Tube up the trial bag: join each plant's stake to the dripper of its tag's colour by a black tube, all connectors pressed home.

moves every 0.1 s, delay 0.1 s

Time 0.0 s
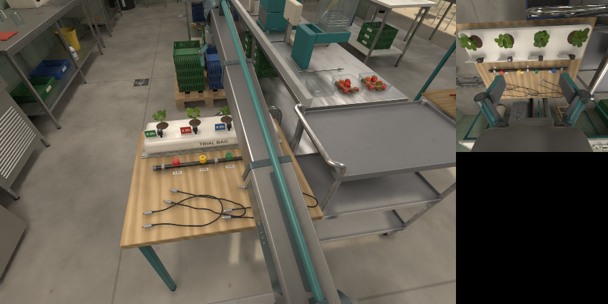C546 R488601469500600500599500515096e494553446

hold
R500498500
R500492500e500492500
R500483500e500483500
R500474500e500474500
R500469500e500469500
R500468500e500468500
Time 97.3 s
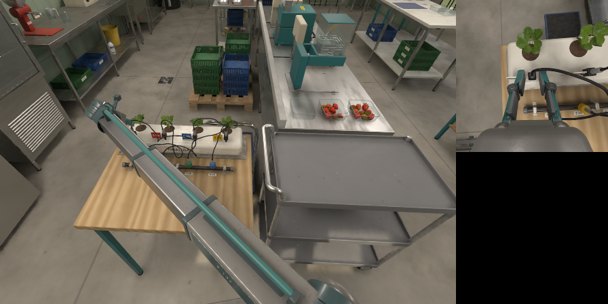C546 R378671463506577564600500491026e392628408

R497457450
R497457448
R497463453
R498471462
R499481475
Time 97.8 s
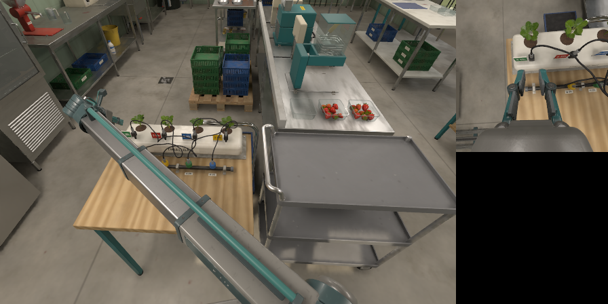C546 R376653442506577564600500491026e391612389

hold
R500497496
hold
hold
hold
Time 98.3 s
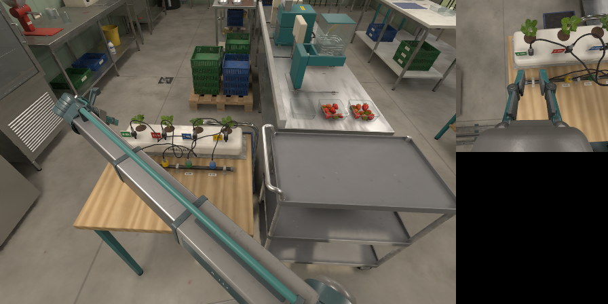C546 R376649436506577564600500491026e391608383

hold
R500500500
hold
hold
hold
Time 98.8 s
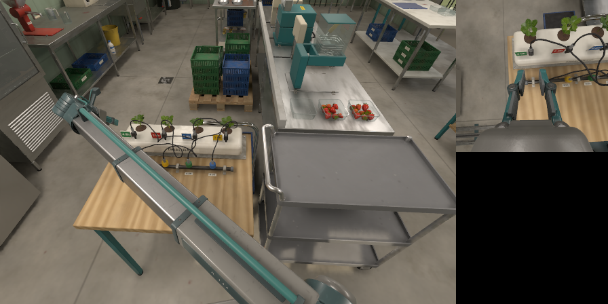C546 R376649436506577564600500491026e391608383

done
